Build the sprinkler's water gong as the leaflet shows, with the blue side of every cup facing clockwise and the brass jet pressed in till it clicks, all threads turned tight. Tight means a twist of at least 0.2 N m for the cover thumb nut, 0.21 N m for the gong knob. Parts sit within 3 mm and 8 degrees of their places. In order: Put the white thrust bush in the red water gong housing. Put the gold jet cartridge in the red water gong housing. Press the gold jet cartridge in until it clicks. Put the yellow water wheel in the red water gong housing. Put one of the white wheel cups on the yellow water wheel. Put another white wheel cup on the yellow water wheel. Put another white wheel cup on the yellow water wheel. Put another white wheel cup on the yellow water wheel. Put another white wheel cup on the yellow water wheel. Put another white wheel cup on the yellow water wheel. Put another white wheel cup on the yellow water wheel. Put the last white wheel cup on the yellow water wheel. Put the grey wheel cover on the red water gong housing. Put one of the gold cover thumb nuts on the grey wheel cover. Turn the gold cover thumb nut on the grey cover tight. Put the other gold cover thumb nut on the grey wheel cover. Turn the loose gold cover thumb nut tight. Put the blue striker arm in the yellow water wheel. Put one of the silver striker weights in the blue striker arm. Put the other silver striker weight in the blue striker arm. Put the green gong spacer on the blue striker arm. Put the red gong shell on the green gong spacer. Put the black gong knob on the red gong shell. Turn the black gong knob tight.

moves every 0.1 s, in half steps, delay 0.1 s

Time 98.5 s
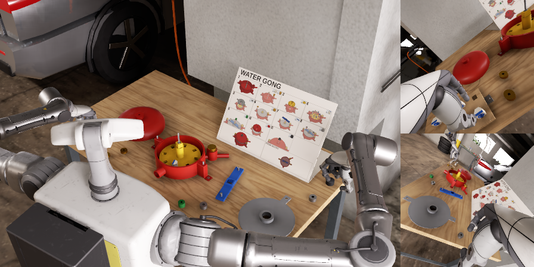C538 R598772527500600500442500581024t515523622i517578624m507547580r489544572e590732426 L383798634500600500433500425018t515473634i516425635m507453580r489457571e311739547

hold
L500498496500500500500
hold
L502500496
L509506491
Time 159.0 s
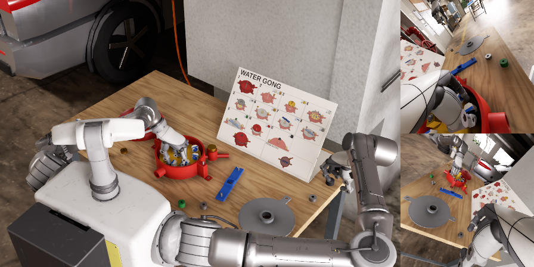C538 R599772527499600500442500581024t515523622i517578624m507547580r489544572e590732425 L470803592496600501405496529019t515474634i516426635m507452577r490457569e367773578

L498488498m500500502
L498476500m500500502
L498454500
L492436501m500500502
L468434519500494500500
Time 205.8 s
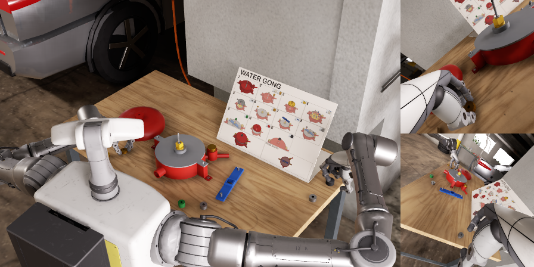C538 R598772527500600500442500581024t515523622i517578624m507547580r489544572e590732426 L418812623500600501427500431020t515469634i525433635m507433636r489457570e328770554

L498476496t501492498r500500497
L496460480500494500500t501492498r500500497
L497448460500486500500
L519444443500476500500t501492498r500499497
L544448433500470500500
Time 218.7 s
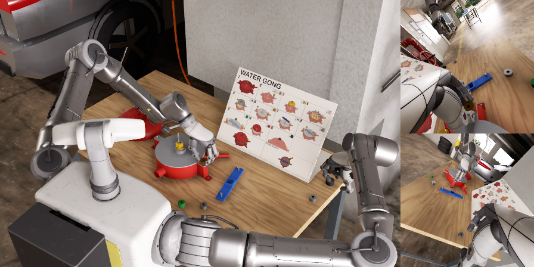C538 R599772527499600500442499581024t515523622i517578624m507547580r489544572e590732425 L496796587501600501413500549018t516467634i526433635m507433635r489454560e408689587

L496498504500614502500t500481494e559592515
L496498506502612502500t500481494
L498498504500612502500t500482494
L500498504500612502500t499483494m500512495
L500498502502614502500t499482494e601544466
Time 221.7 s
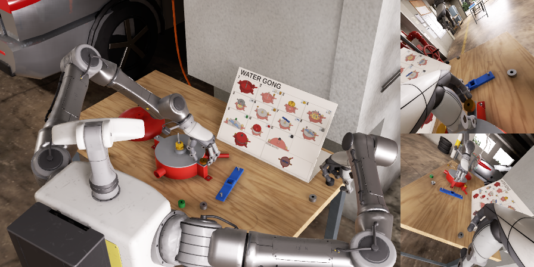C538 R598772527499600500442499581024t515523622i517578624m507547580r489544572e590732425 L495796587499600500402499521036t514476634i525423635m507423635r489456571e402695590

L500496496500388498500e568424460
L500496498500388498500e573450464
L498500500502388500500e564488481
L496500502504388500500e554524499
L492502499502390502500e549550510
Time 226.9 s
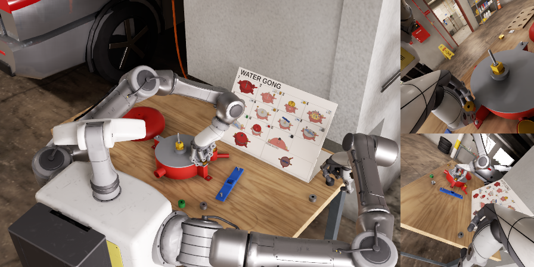C538 R599772527499600500442499581024t515523622i517578624m507547580r489544572e590732425 L496796587500600500587500548018t516468634i526434635m507433635r489454560e447708578

Lt499484495i498509497m500507497
L498498502500496500500t500494498i499504499m500503499
L498498502500492500500t500501500i500500499m501500500
L498498500500480500500i500500499m500499500
L498498500500466498500t500501500i500500499
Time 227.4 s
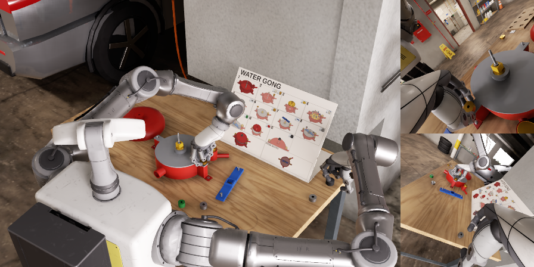C538 R599772527499600500442499581024t515523622i517578624m507547580r489544572e590731425 L496796587500600500586500551021t515469634i526433635m506432635r489454560e447709578

L498498502500436498500i500499500m500500499e476516518
L498498502500408498500t500502500i500498501m500499500
L498498502500394498500t499506500i500492500m500494499r500501503
L496500502498390498500i499491500m500493500r500502506
L494498499498390498500t499503500m501494500r500503507
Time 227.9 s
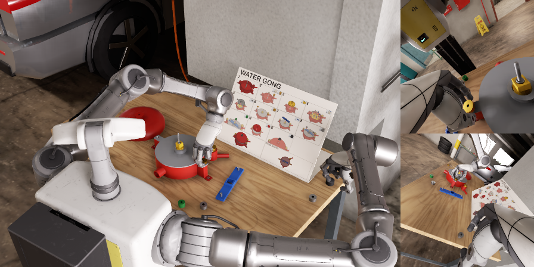C538 R599772527499600500442499581024t515523622i517578624m507547580r489544572e590731425 L496796588500600501537499593028t515472634i526428635m506427635r489454561e436711584

L492498499498390498500i500498500m501498500r500501506e403476528
L494496498498390498500i500501500m500501500r500501504e406470520
L494496496500392498500r500500503
L496496496500390498500
L496496498500390496500
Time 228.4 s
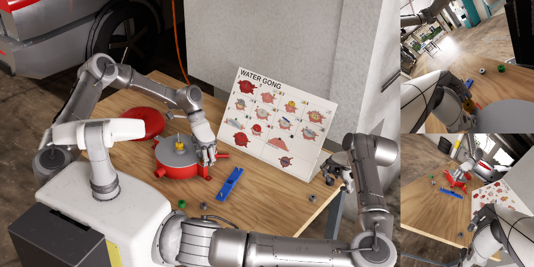C538 R599772527499600500442499581024t515523622i517578624m507547580r489544572e590732425 L495796588499600501440499580036t514475634i525423635m507423635r489457570e411703591

L496498496500390496500
L497498494500390498500
L499498494500392498500
L500496496500392498500e561434465
L500496498502390498500e563460471
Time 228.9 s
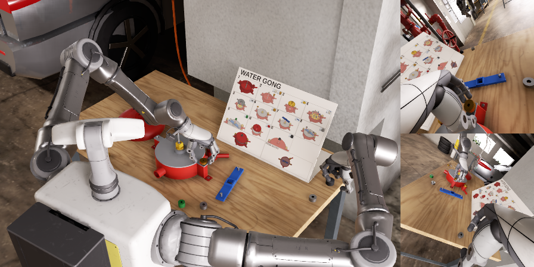C538 R598772527499600500442500581024t515523622i517578624m507547580r489544572e590732425 L496796587500600499401500489036t514475634i525423635m506423635r489456571e406687586

L496498500504390500500e555496487
L492502497502390502500e548532504
L494502496502390502500e553548508
L496502496502392502500
L498500496502392502500
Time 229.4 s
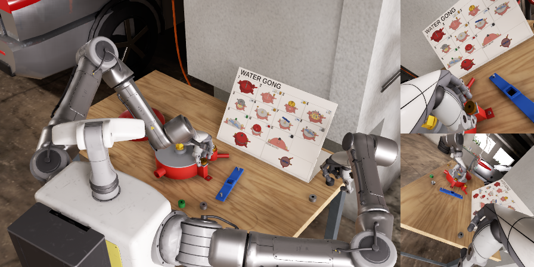C538 R598772527500600500442500581024t515523622i517578624m507547580r489544572e590732425 L496795587501600499458500409036t514475634i525423635m506423635r489456571e418687584

L500498496502390502500e597510466
L498498498502396504500
L498498498502432504500
L496500496500474502500
hold
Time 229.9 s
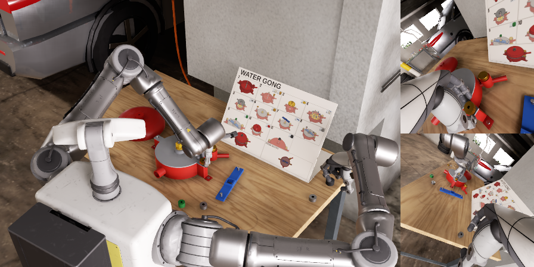C538 R599773527499600500442499581024t515523622i517578624m507547580r489544572e590731425 L496796587500600500545500411036t514475634i525423635m506423635r489456571e438691578

hold
Li500501500
Lt500497500i500504500m500504500
Li500504500
Lt500497500i500504500m500504500
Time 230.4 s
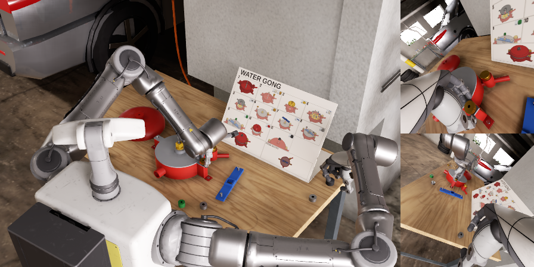C538 R599772527499600500442499581024t515523622i517578624m507547580r489544572e590731425 L496796587500600500547500412034t514475634i525425635m506424635r489456571e438691578

Lt500497500i500504500m500504500
Li500504500m500504500
L498498500t500497500i500505500m500504500
Lt500497500i500505500m500504500
Lt500497500i500502500m500504500
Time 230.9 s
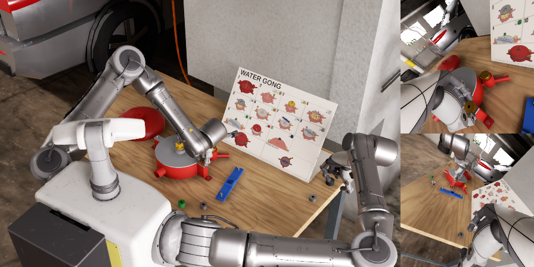C538 R599772527499600500442499581024t515523622i517578624m507547580r489544572e590731425 L496796587500600500547500412023t515470634i525431635m506431635r489456571e438691578

Lm500501500
Lt501489497i499506498m500504498r500500498
Lt502481494i498510496m500508496r500500497
L498498500500506500500t501485496i499508497m500506497r500500497
L498498500500542500500t501485496i499509498m500507497r500500497e479492506
L496498498500586500500t501485496r500500497
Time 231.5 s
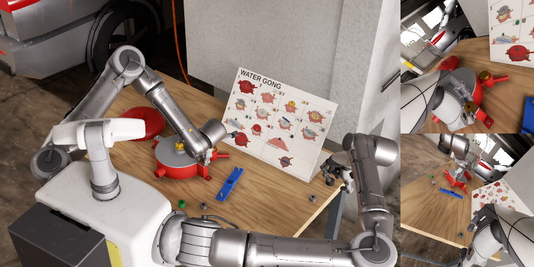C538 R599772527499600500442499581024t515523622i517578624m507547580r489544572e590731425 L496796587500600500542500409019t516468634i526433635m507433635r489456568e438691578

L494498498500608498500t501484496r500500497e421490531
L494498498500612498500t501482495i498510497m500509497r500499497
L494500498500614498500t502479493i498511496m499510496r500499497
L494500498498614500500t502479493i498512496r500499497e382532538
L494500499498614500500t502479493
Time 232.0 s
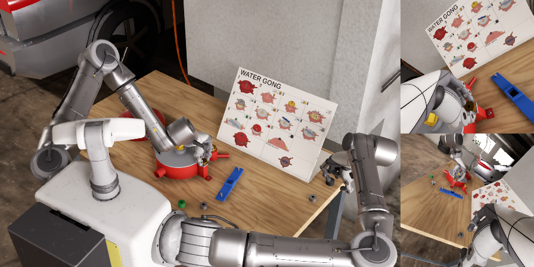C538 R599772527499600500442499581024t515523622i517578624m507547580r489544572e590731425 L496796587499600501445500416018t516467634i526433636m506433635r489455563e417689585

L494500501498614498500t501480493m500511495r500499498e423512514
L494498501498614498500t501480494
L494498501498612498500t501480494r500498499
L496498504498612498500t501480493e539484491
L496498504498614500500t501480493
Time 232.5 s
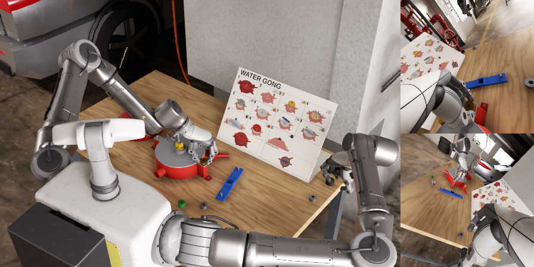C538 R599772527499600500442499581024t515523622i517578624m507547580r489544572e590732425 L496796587500600501400500508018t516467634i527433636m506433635r489453560e402690588

L498498502498614500500t501480493e562534503
L498498502498614500500t501481493i497513495e549576516
L496498506500614502500t501479493m500510496e557592515
L496500506500612504500t501480494
L498498504500612504500t501481494m500512495e598562484
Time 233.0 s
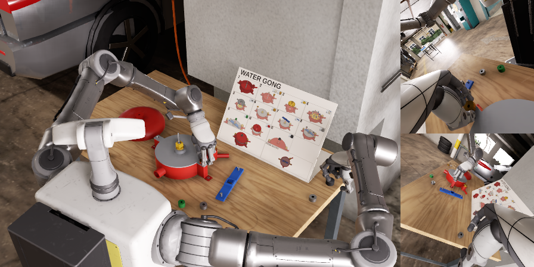C538 R599772527500600500442500581024t515523622i517578624m507547580r489544572e590732425 L496796587501600500460500591018t516466633i526432636m506432635r489453560e415700589

L500498502502612502500t501482494
L500500502502612502500t501482494
L500498502502614502500t501482494
L498498500502614502500t501482494
L496498500502608502500t501482494
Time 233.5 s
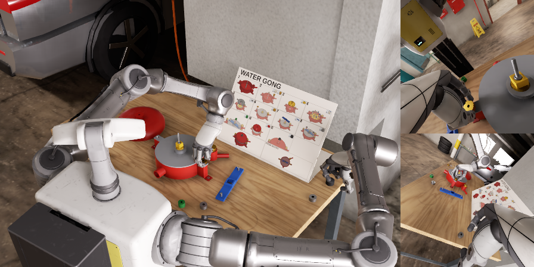C538 R599772527500600500442500581024t515523622i517578624m507547580r489544572e590731425 L496796587501600500560499580018t516466634i526433635m506432635r489453560e440710582

L496498500502570502500t501481494
L496498500502526502500t501480493i498512496m500511495
Lt501479493
Lt501479493m500510496
Lt501483495i498509497m500508497
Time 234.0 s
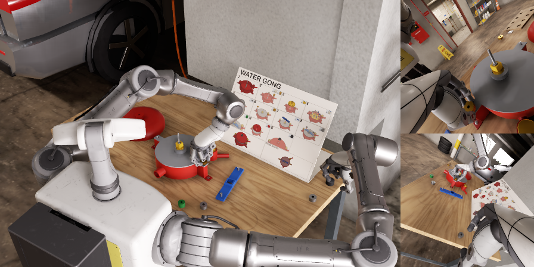C538 R599772527499600500442500581024t515523622i517578624m507547580r489544572e590731425 L496796587500600500588500548018t516468634i526434635m506434635r489453560e448707577

L498498502500496500500t500493498i499503499m500503499
L498498502500490500500t500501500i500499500m500500499
L498498500500478500500m500499500
L498498500500466498500t500501500
L498498502500436498500i500499500
L500498502500406498500t500502500i500497500m500498500
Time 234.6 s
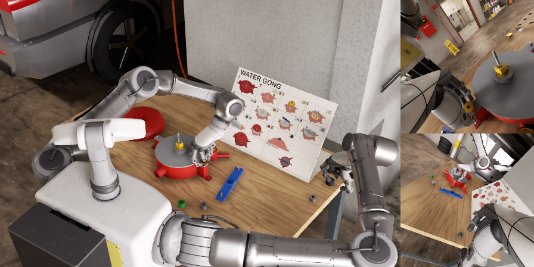C538 R599772527499600500442499581024t515523622i517578624m507547580r489544572e590731425 L496796587500600500580500560022t515470634i526433635m506431635r489453560e446709579

L500500502500392498500t499505500i500492500m500494499r500501503e437510535
L498500502500390498500t499505500i500491500m500493499r500503506
L496496500498390498500m501494499r500503507
L494496498498390498500i500498500m501498500r500502507
L494496498498388498500e404472522
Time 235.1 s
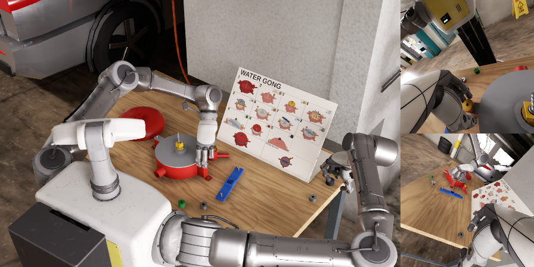C538 R599772527499600500442499581024t515523622i517578624m507547580r489544572e590732425 L496796588499600501497499600036t514475634i526423635m506422635r489456566e427709588

L496496498498388496500m500501501r500500503
L498496496500390496500
L496498496500390498500
L498496496498390496500
L498496496500390496500
